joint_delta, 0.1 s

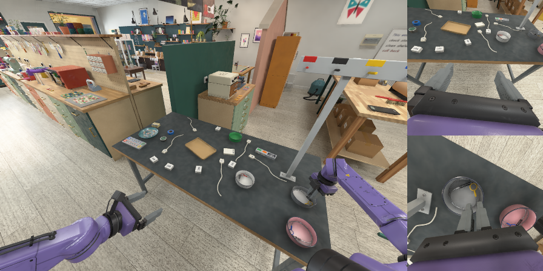R joints 135 115 44 83 41 102 50, 301 -680 97, 0 0 -100, -96 28 0, 12. L joints 121 60 38 135 9 16 68, 452 76 230, 49 -69 -53, -84 -53 -9, 94. Torso joints 781. Base. Camera 132 -29 753, 76 -27 -59, -34 -94 0

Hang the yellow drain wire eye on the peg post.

R521505458482512462490500 L500499501500500500500500 B500500500
